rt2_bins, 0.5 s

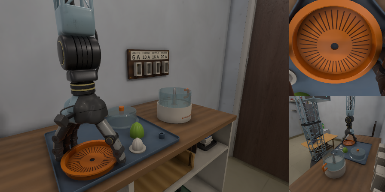R 586 -46 833, 0 1 -100, 82 57 0, 152, tips 0 -95 174, 30 81 179, 0 84 179, -30 79 179. Camera 192 85 1100, 73 -63 -25, -66 -75 -1

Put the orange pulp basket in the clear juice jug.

0 130 114 159 128 128 128 21 128 130 129 128 128 128 128 127 128 128 126 128
